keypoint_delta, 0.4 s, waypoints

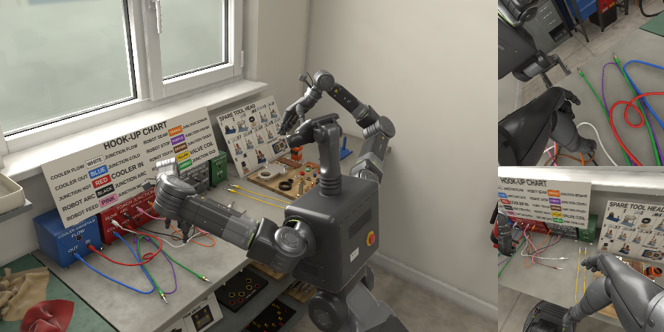R 178 643 1504, -15 79 -60, -70 34 62, 96, tips 15 -12 123, 21 106 124, 4 106 125, -13 107 122, -28 104 102. L -233 901 1191, -20 98 -1, -73 -15 66, 54, tips 15 0 124, 15 -94 125, 6 -44 75, -10 -40 66, -21 -39 60. Base. Camera 974, 1 47 88, 100 -2 0

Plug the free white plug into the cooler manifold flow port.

R500501500500499501500499500t500500500 L496505507489497449512499511t501500500i500501500m500500500r500500500l501500500 B500500500
